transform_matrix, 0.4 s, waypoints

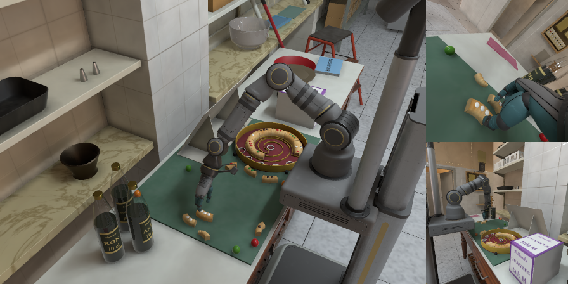R 412 289 70, 0 0 -100, 9 100 0, 22, tips 12 15 105, 12 64 106, 5 37 62. Base. Camera -60 1059 1045, 39 -69 -61, -87 -49 0
matrix: -0.996 0.087 -0.002 0.412 0.087 0.996 -0.002 0.289 0.002 -0.002 -1.000 0.070; gripper: 0.022; thumb: 0.012 0.015 0.105; index: 0.012 0.064 0.106; middle: 0.005 0.037 0.062
base: 0.000 0.000 0.000

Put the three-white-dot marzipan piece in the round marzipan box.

matrix: -0.999 0.050 -0.005 0.412 0.050 0.999 0.002 0.293 0.005 0.002 -1.000 0.033; index: 0.012 0.063 0.106
